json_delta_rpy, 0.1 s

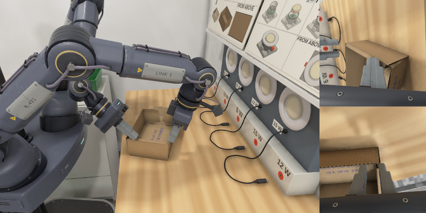R 534 -46 97, -31 4 -95, -14 -99 0, 20. L 406 -35 83, 73 -12 -67, -67 10 -74, 0. Base. Camera 538 -608 517, -7 87 -49, 100 7 -1

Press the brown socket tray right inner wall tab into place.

{"right": {"position": {"x": 2.1, "y": 1.5, "z": -9.4}}}
